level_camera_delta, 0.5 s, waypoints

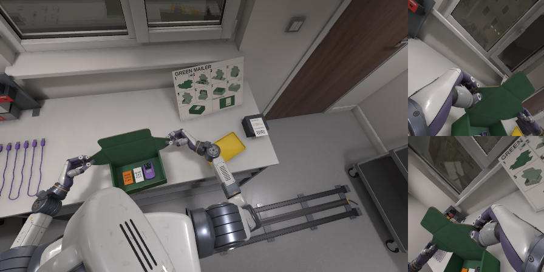R -68 873 393, -97 9 -23, -24 -9 97, 0, tips 16 37 123, 20 50 125, 6 48 125, -12 46 121, -28 49 109. L -380 873 279, 87 10 49, 48 9 -87, 0, tips 17 -41 124, 22 -54 125, 5 -52 125, -12 -49 122, -28 -50 109. Base. Camera 1793, 11 89 43, 99 -12 0

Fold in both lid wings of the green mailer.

R502500509502515501500t504531485i499481491m500492496r500498499l500500500 L496500529502502501500t501468483i497519491m500508496r501506497l500500500 B500500500
